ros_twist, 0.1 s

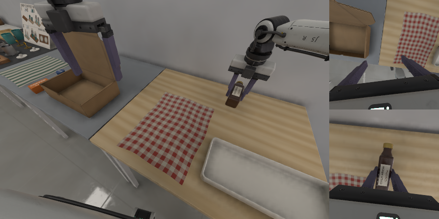R 631 -197 68, 9 -3 -100, -34 -94 0, 46. L 441 290 227, 0 0 -100, 0 -100 0, 128. Base. Camera 148 16 432, 67 14 -73, 21 -98 0

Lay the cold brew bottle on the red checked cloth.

right_twist: {linear: {x: -0.095, y: 0.173, z: 0.008}, angular: {x: 0.00, y: 0.00, z: -1.10}}
right_gripper: {position: 0.036}
left_twist: {linear: {x: 0.000, y: 0.000, z: 0.000}, angular: {x: 0.00, y: 0.00, z: 0.00}}
left_gripper: {position: 0.128}
cmd_vel: {linear: {x: 0.000, y: 0.000}, angular: {z: 0.00}}
